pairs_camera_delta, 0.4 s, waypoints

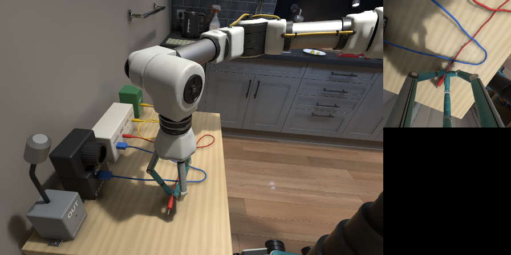R -42 162 493, -6 81 58, 99 12 -6, 1, tips 0 -11 199, 2 2 199, -6 4 198. Camera 445, 6 -81 -58

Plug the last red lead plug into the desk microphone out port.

position x=-4 y=+1 z=-6 rotation rx=-0.4 ry=+2.8 rz=+2.5 grip=-1 thumb thumb_x=+0 thumb_y=+6 thumb_z=-2 index index_x=-9 index_y=-6 index_z=-4 middle middle_x=+5 middle_y=-3 middle_z=-2
